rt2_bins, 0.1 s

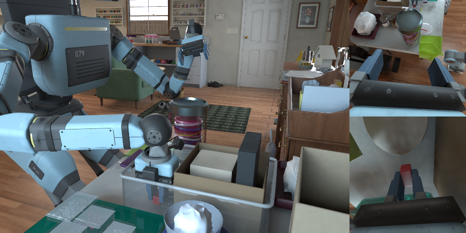R 650 -459 49, 0 9 -100, 100 0 0, 19. L 560 99 332, 23 -79 -57, -96 -9 -26, 94. Camera 910 -1036 443, -34 89 -29, 93 36 1

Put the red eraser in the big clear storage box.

0 128 127 124 128 128 128 255 128 128 128 128 128 128 0
